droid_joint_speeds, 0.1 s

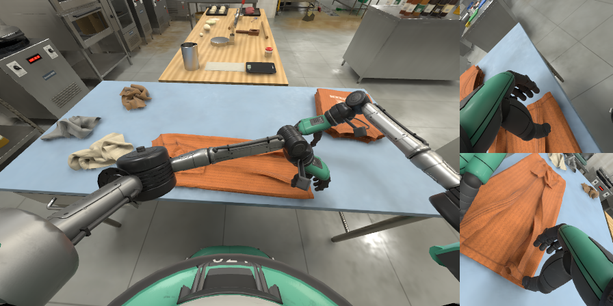R joints 47 49 -41 74 96 -80 -76, 509 -284 866, 0 1 -100, 10 99 1, 59, tips 14 10 124, 21 84 126, 4 84 126, -13 84 121, -28 87 109. L joints 61 -4 -81 79 67 -59 -18, 335 -252 867, -1 0 -100, 9 100 0, 60, tips 15 -10 124, 22 -84 126, 4 -84 126, -13 -85 122, -28 -87 109. Torso joints 289. Base. Head 0 48. Camera 112 0 1337, 61 0 -79, 0 -100 0

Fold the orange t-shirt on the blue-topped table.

[-0.04, -0.07, -0.03, -0.13, -0.03, 0.07, -0.11, 0.38, 0.000, 0.000, 0.000, 0.000, 0.000, 0.000, 0.000, 0.000, 0.000, 0.000, 0.000, 0.000, 0.000, 0.000, 0.000, 0.19, -0.08, -0.35, -0.22, 0.25, 0.34, 0.01, 0.38, 0.000, 0.000, 0.000, 0.000, 0.000, 0.000, 0.000, 0.000, 0.000, 0.000, 0.000, 0.000, 0.000, 0.000, 0.000, -0.006, 0.000, 0.000, 0.00, 0.00, 0.00]
